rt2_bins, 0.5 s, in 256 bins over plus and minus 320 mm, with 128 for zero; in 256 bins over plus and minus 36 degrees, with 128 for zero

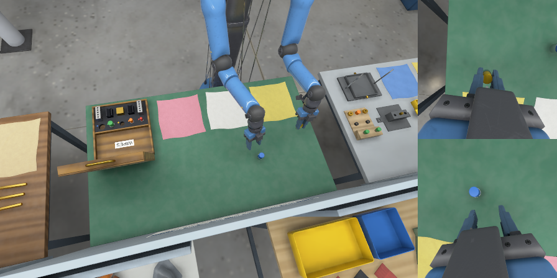R 642 -54 110, 36 11 -93, 30 -95 0, 51. L 581 233 110, 34 -1 -94, -2 -100 0, 21. Base. Camera 934 -427 1166, -32 13 -94, 19 98 7

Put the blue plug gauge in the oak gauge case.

0 147 146 119 128 129 130 118 116 138 129 128 128 134 255 128 128 128
